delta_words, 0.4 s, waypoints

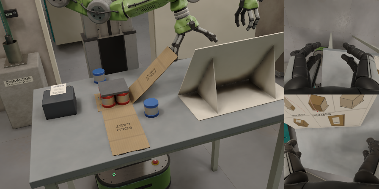R 184 476 1111, 31 94 -15, -92 26 -29, 126, tips 18 -93 134, 18 93 134, -18 93 134, -18 -93 134. L 499 496 1442, 0 100 0, 38 0 -92, 57, tips 19 36 146, 18 -36 146, -18 -37 146, -18 37 146. Base. Camera 635, -4 52 86, 100 8 0

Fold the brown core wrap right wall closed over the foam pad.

R left 74 up 57 near 22 tipnear 1 cw 2 tipleft 8i500500500m500500500r500500500 L right 0 tipaway 0 close 1t500500500i500500500m500499500r500501500 B500500500
